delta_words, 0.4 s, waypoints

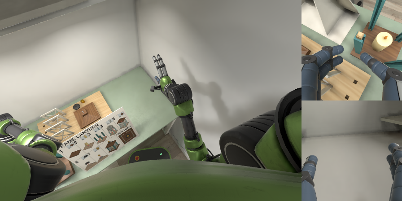R 32 532 444, -39 8 92, -3 -100 7, 126, tips 0 -75 146, 12 74 147, -12 74 147. L -645 797 69, 60 77 -21, -48 13 -87, 31, tips 0 25 146, 12 -23 146, -12 -23 147. Base. Head -8 64. Camera 977, 0 90 44, 100 0 0

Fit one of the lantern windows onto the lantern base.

R near 1 tipaway 0t500500500i500500500m500500500 L left 68 down 15 away 73 tipaway 8 ccw 57 tipleft 10 open 1t500500500i500500500m500499500 B500500500 E500499
